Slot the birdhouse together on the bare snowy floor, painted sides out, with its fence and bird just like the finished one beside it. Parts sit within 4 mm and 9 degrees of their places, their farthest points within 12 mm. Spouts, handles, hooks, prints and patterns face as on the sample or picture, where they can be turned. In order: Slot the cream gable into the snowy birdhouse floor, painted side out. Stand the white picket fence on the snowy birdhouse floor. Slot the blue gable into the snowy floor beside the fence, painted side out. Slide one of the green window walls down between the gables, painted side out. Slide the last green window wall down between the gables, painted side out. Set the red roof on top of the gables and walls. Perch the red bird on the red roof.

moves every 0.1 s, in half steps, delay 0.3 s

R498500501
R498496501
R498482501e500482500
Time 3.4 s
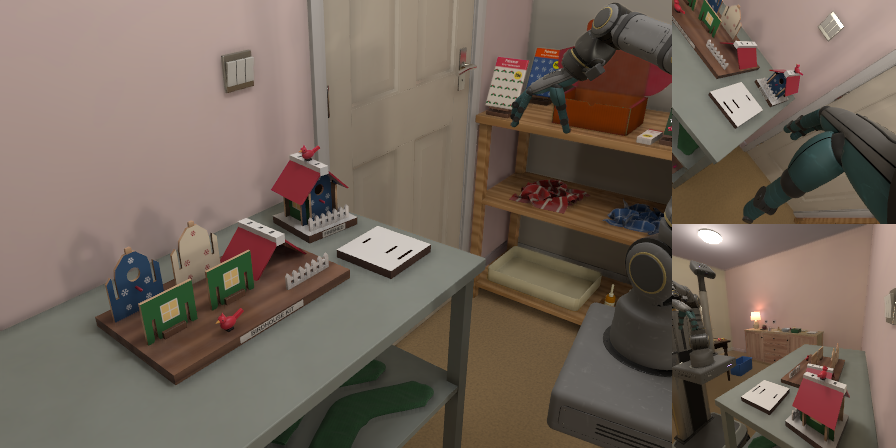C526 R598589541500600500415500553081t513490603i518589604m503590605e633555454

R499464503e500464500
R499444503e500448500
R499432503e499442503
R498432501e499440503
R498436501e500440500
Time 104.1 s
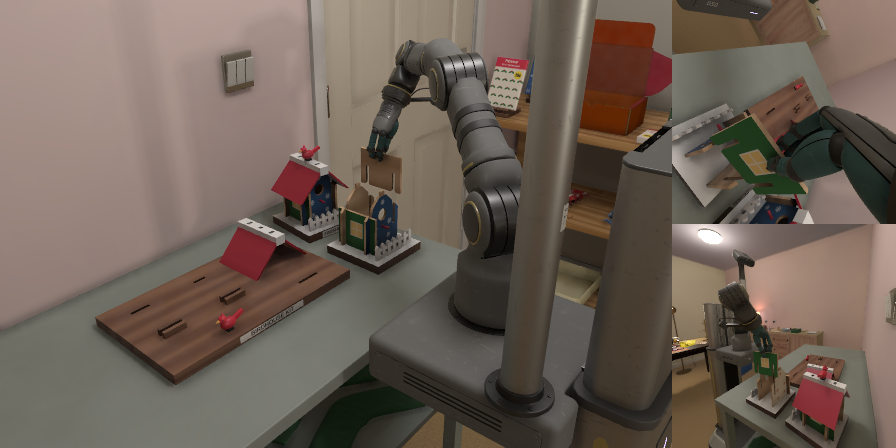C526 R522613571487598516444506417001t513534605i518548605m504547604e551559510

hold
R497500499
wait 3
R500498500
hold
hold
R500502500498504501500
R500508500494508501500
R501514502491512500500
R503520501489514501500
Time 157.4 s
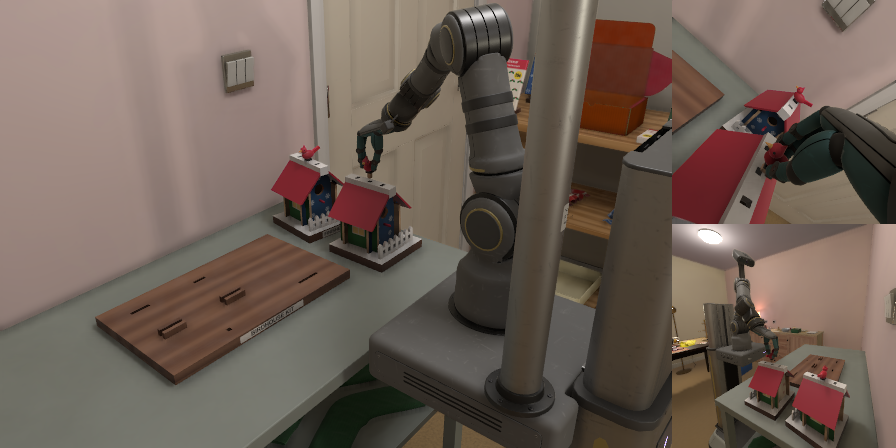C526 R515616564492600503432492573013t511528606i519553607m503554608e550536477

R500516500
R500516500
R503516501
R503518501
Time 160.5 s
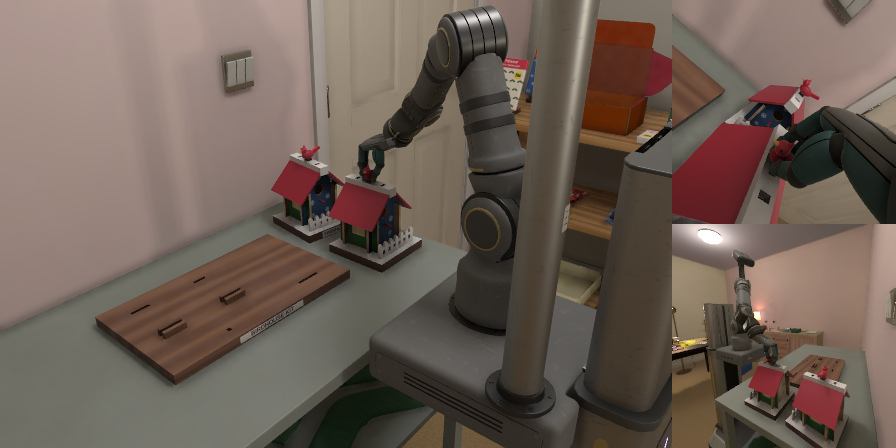C526 R516623564490599505433489573005t509531604i519547606m500550606e549537480

Rt500498500i500502500m499501500
R501494502t500498500i500502500m500502499
Rt501495500i500507500m500505499
Rt502489500i499511499m501510499
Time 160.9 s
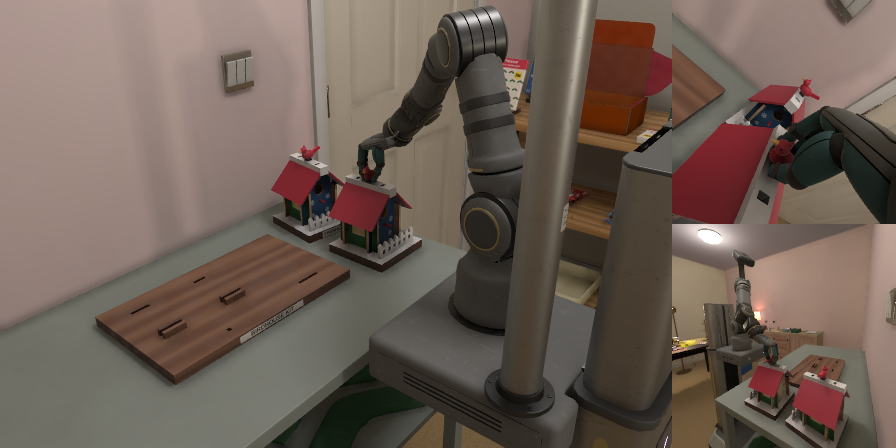C526 R516623564490599504433490573010t509529604i519549606m500553606e549537480

Rt503489500i499511499m503511499
Rm503505500
Rt502497500
R501498502t501498500i500503500m501500500
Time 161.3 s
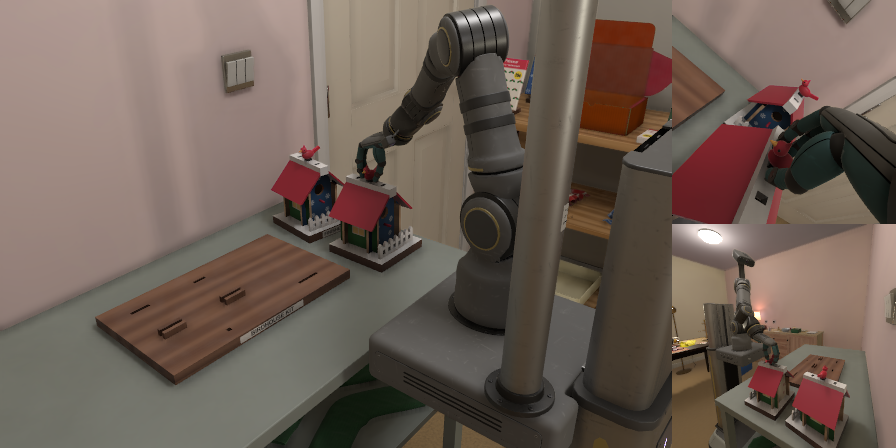C526 R516622564490599504433490573025t510521604i518557606m500560605e549537479

R501488502t500493500i500507500m501506500
R501476502t500487500i500512500m500512500
R500458500t500483500i500516500m500516500
R500442496t500485500i500514500m500514500
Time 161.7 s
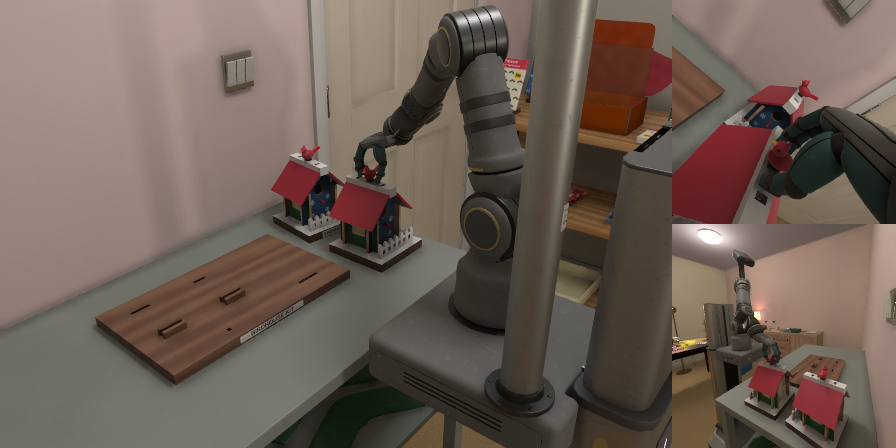C526 R516622564490599504433490573035t513516604i518563605m503564605e549537479

R507430479
R519424457
R530426434
R536430420m500501500
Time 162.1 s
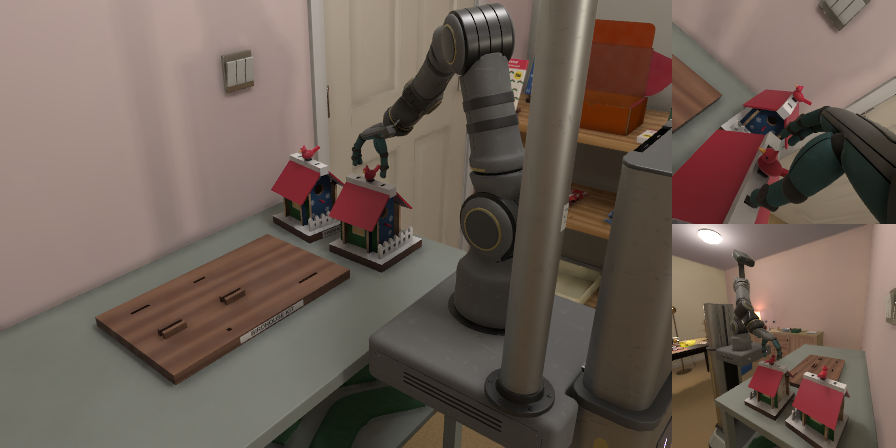C526 R516616564490599505433490573070t512498604i518581605m503581606e551536477

R538442419
R534454425
R528468439
R522478454
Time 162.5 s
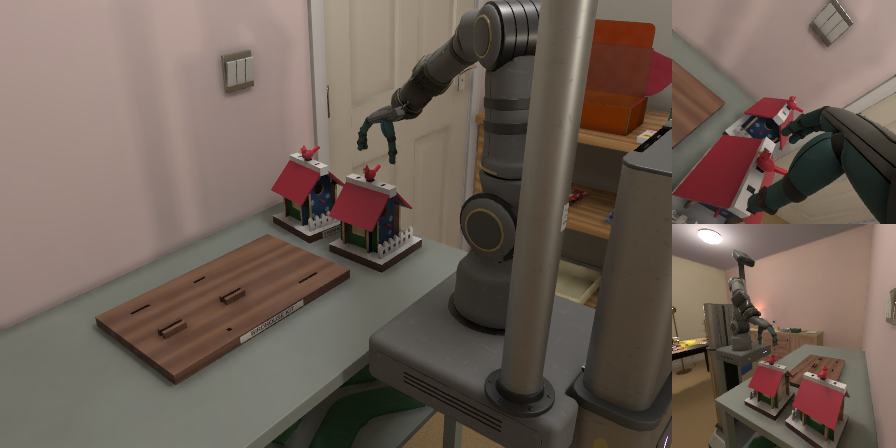C526 R520605555490599505433489573075t512496604i518582605m503583605e560533466

R513488471
hold
hold
hold
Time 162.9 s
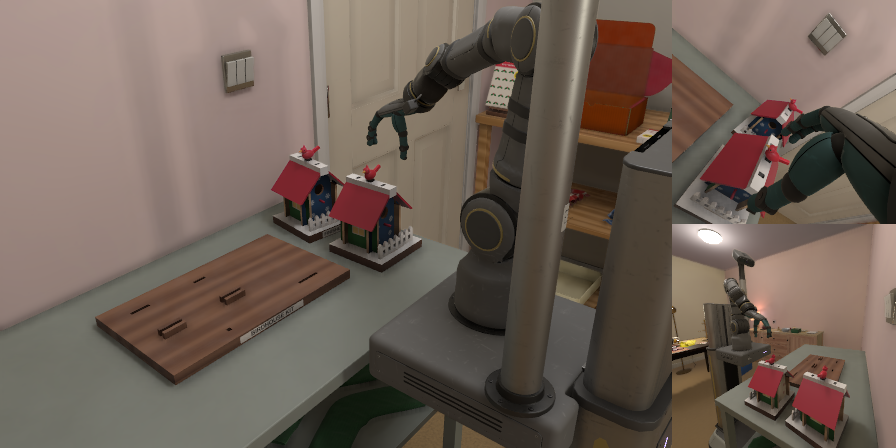C526 R524600545490599505433489573075t512496604i518582605m503583605e570533455

hold
hold
hold
hold
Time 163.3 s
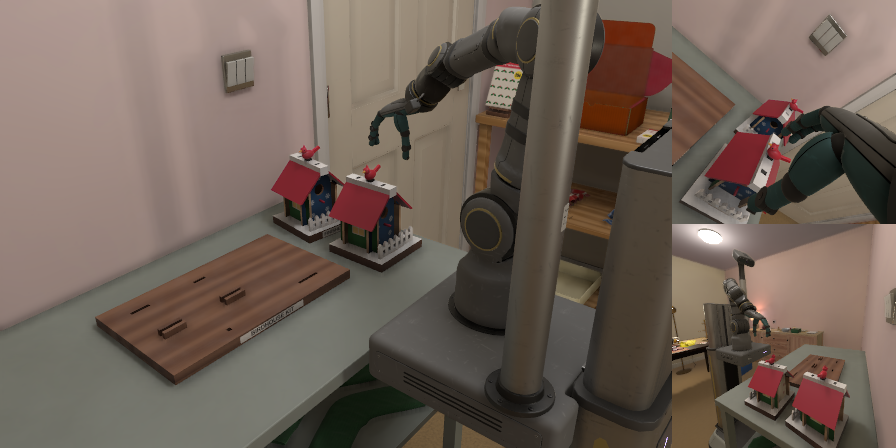C526 R525599544490599505433490573075t512496604i518582605m503583605e571534453

hold
hold
hold
hold
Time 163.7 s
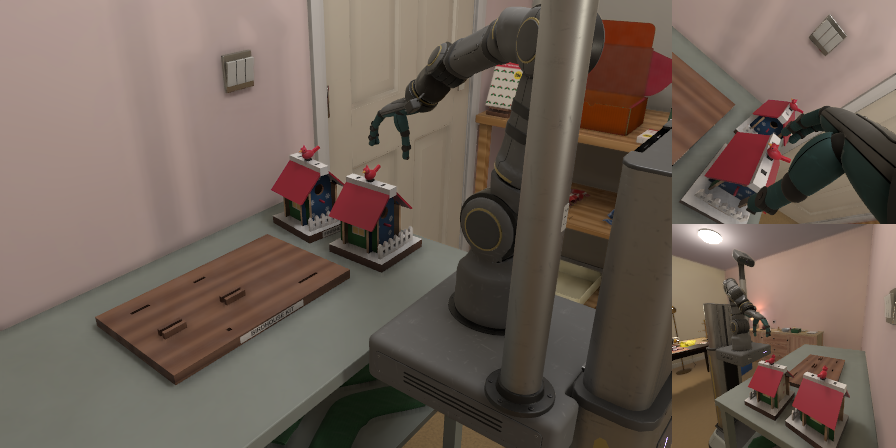C526 R525599544490599504433490573075t512496604i518582605m503583605e571534453

hold
hold
hold
hold
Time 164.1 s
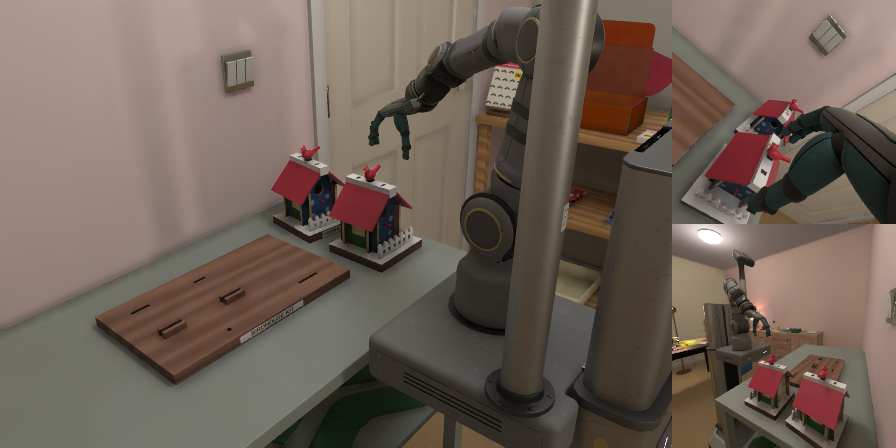C526 R525599544490599504433490573075t512496604i518582605m503583605e571534453

done
